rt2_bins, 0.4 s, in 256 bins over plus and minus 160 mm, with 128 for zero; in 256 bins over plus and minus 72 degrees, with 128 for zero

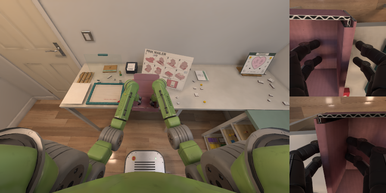R 515 -98 23, 5 -2 -100, 5 100 -2, 32, tips 18 -24 146, 18 24 145, -18 22 146, -18 -24 146. L 534 92 23, 16 4 -99, 6 100 5, 66, tips 18 41 147, 18 -41 147, -18 -41 147, -18 40 147. Base. Head 0 56. Camera 101 -1 735, 57 0 -82, 0 -100 0

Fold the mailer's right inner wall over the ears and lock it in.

0 127 122 128 132 128 128 255 128 136 126 128 120 125 128 120 124 128 138 124 128 128 128 128 128 128 92 128 128 128 128 128 127 128 128 128 128 128 128 128 128 128 128 128
